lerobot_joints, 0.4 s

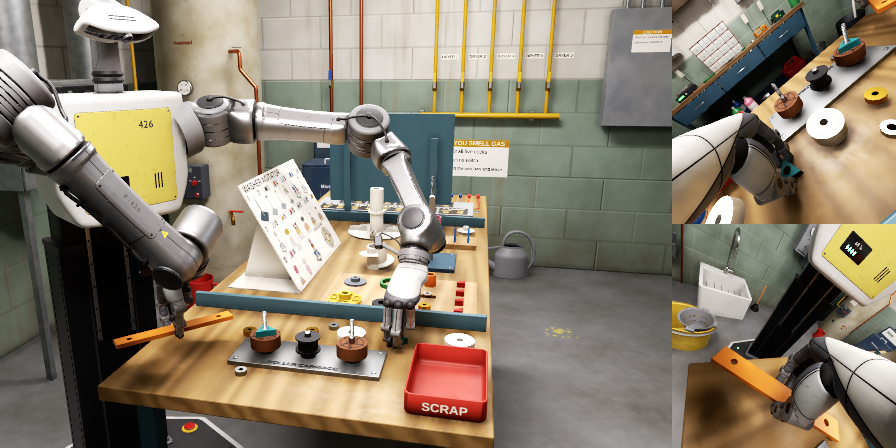R joints 101 38 -128 100 -31 55 48, 425 -79 854, 0 0 -100, -98 20 0, 23, tips 15 31 134, 26 69 135, 7 70 135, -11 47 60. L joints 71 61 -105 74 -29 31 102, 672 269 797, 0 0 -100, -45 90 0, 21, tips 15 -31 134, 26 -68 136, 6 -69 135, -11 -47 60. Torso joints 689. Base. Camera 1366 -557 1324, -70 67 -26, 69 72 -1
{"right_j1.pos": 101.3, "right_j2.pos": 37.7, "right_j3.pos": -128.3, "right_j4.pos": 100.2, "right_j5.pos": -30.9, "right_j6.pos": 55.5, "right_j7.pos": 48.1, "right_grip.pos": 22, "right_thumb_x.pos": 15.3, "right_thumb_y.pos": 30.7, "right_thumb_z.pos": 133.9, "right_index_x.pos": 25.7, "right_index_y.pos": 69.4, "right_index_z.pos": 135.4, "right_middle_x.pos": 6.9, "right_middle_y.pos": 69.9, "right_middle_z.pos": 135.4, "right_ring_x.pos": -10.8, "right_ring_y.pos": 46.8, "right_ring_z.pos": 60.3, "left_j1.pos": 71.3, "left_j2.pos": 61.2, "left_j3.pos": -104.7, "left_j4.pos": 74.1, "left_j5.pos": -29.4, "left_j6.pos": 31.2, "left_j7.pos": 101.5, "left_grip.pos": 20, "left_thumb_x.pos": 15.4, "left_thumb_y.pos": -31.2, "left_thumb_z.pos": 134.2, "left_index_x.pos": 26.0, "left_index_y.pos": -68.3, "left_index_z.pos": 135.5, "left_middle_x.pos": 6.1, "left_middle_y.pos": -68.5, "left_middle_z.pos": 134.8, "left_ring_x.pos": -10.6, "left_ring_y.pos": -47.1, "left_ring_z.pos": 60.0, "t1.pos": 689.3, "forward.pos": 0.0, "left.pos": 0.0, "turn_left.pos": 0.0}

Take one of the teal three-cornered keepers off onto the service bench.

{"right_j1.pos": 101.3, "right_j2.pos": 37.7, "right_j3.pos": -128.3, "right_j4.pos": 100.2, "right_j5.pos": -30.9, "right_j6.pos": 55.5, "right_j7.pos": 48.1, "right_grip.pos": 8, "right_thumb_x.pos": 16.8, "right_thumb_y.pos": 50.4, "right_thumb_z.pos": 127.9, "right_index_x.pos": 24.5, "right_index_y.pos": 59.0, "right_index_z.pos": 132.1, "right_middle_x.pos": 6.3, "right_middle_y.pos": 60.2, "right_middle_z.pos": 131.2, "right_ring_x.pos": -10.8, "right_ring_y.pos": 46.1, "right_ring_z.pos": 60.7, "left_j1.pos": 71.3, "left_j2.pos": 61.2, "left_j3.pos": -104.7, "left_j4.pos": 74.2, "left_j5.pos": -29.5, "left_j6.pos": 31.1, "left_j7.pos": 101.5, "left_grip.pos": 33, "left_thumb_x.pos": 14.3, "left_thumb_y.pos": -24.6, "left_thumb_z.pos": 134.2, "left_index_x.pos": 26.0, "left_index_y.pos": -78.1, "left_index_z.pos": 135.6, "left_middle_x.pos": 6.1, "left_middle_y.pos": -77.4, "left_middle_z.pos": 134.8, "left_ring_x.pos": -10.6, "left_ring_y.pos": -45.1, "left_ring_z.pos": 63.0, "t1.pos": 689.3, "forward.pos": 0.0, "left.pos": 0.1, "turn_left.pos": 0.0}
